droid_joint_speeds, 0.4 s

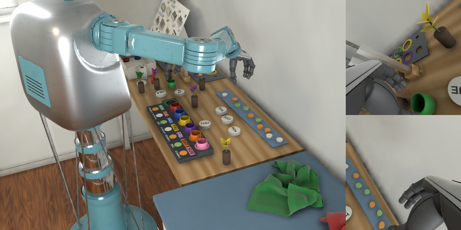R joints 81 80 -91 112 55 -52 50, 469 -402 244, 0 0 -100, 100 -9 0, 47, tips 15 16 124, 22 78 125, 4 78 126. L joints 43 5 -52 65 -3 -73 50, 563 99 69, -2 21 -98, -100 -9 0, 51, tips 15 -14 124, 21 -80 125, 4 -80 125. Torso joints 413. Base. Camera -688 -1311 983, 56 64 -52, 72 -69 -8

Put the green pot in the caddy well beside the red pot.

[0.00, 0.00, 0.00, -0.01, 0.01, 0.00, -0.01, 0.51, 0.000, 0.000, 0.000, 0.000, 0.000, 0.000, 0.000, 0.000, 0.000, 0.00, -0.01, 0.00, -0.01, -0.01, 0.00, 0.00, 0.46, 0.000, 0.000, 0.000, 0.000, 0.000, 0.000, 0.000, 0.000, 0.000, 0.000, 0.000, 0.000, 0.000]
